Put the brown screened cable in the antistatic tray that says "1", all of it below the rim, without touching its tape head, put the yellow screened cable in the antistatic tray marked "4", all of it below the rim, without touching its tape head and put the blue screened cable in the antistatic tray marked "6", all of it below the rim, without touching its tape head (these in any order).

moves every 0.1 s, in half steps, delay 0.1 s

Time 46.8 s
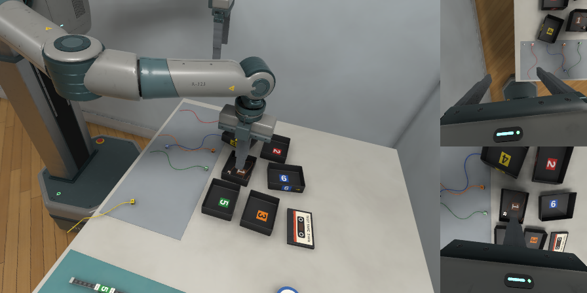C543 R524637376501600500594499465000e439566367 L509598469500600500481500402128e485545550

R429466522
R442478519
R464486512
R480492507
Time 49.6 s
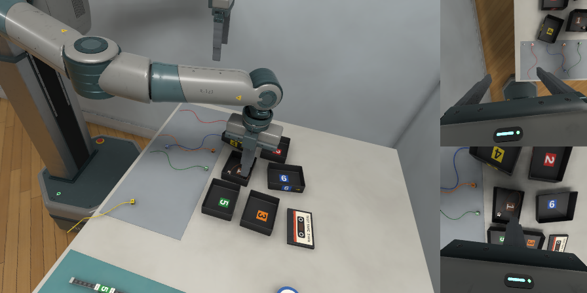C543 R529643374499600500594501465000e444569374 L509598469500600500481500402128e485545550

hold
R500502503
R500508503
R498512501e507504515
R498514501e507504515
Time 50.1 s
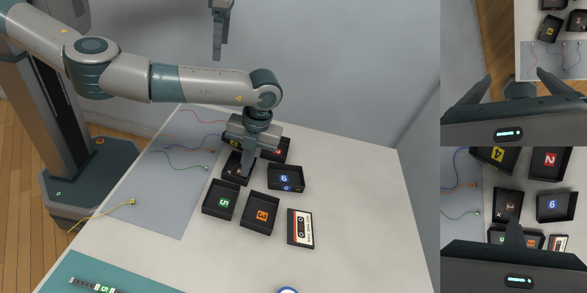C543 R529644374499600500594501465000e444569374 L509598469500600500481500402128e485545550

R497510500
hold
R497500502
hold
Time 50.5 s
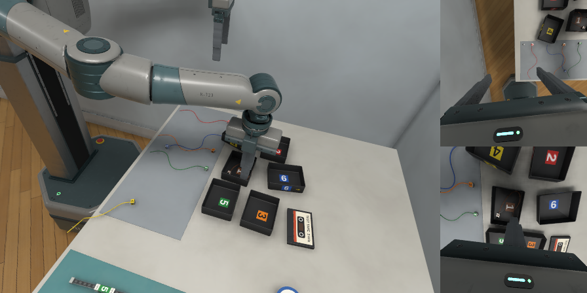C543 R529646373499600500594501465000e444569375 L509598469500600500481500402128e485545550

hold
hold
R497504502
R497514502499500498500
R497520502
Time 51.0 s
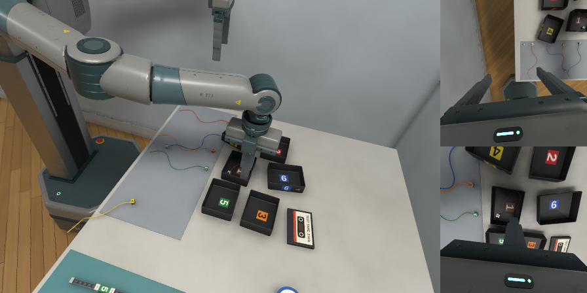C543 R529647373499600500594501465000e444569375 L509598469500600500481500402128e485545550

R497522502
hold
hold
R494490505
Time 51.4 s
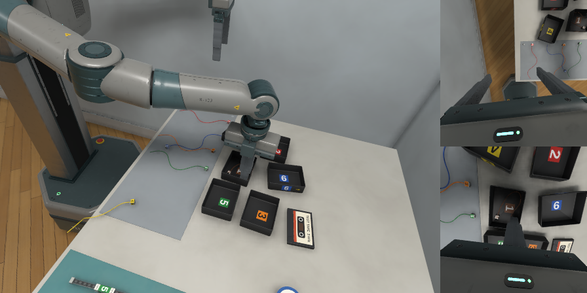C543 R529650373500600499594500465000e444571375 L509598469500600500481500402128e485545550

R492476506
R492450503
R491430504501500502500
R477420510
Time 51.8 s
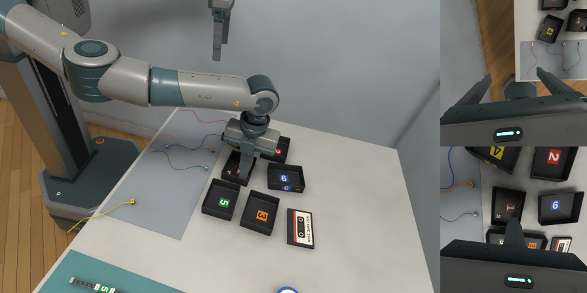C543 R528646374500600499594500465000e443570373 L509598469500600500481500402128e485545550

R458424517
R431438522e451474436
R417450526e438476429
R421464525
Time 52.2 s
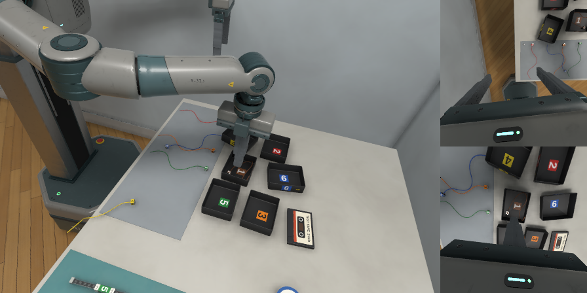C543 R522635376500600499594500466000e438565366 L509598469500600500481500402128e485545550

R436476521
R459484516
hold
hold
